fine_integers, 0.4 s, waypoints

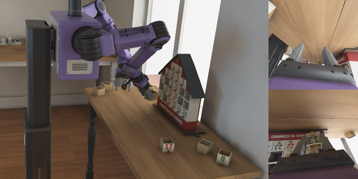R 470 72 898, 55 15 -82, -26 96 0, 49. L 414 308 851, -16 -55 -82, 96 -29 1, 66. Base. Camera -223 -1455 1505, 35 88 -33, 94 -34 9
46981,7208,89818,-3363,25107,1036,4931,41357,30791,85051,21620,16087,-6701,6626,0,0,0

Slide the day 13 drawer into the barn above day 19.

50990,13738,92751,-157,25317,105,3936,37460,36793,85662,24914,12159,-7753,6626,22,0,0
